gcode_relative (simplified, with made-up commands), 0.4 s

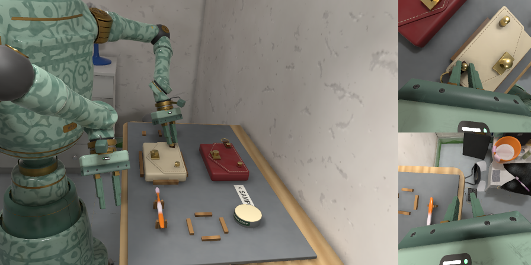R 445 -198 886, 42 -35 -83, -64 -77 0, 27. L 378 286 837, 42 -20 -89, -44 -90 -1, 17. Base. Camera 836 -743 1396, -30 86 -41, 92 37 12

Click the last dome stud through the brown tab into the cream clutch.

T2 G91 G1 X0.3 Y-0.5 Z-0.2 A0.0 B0.0 C0.0 S0.0
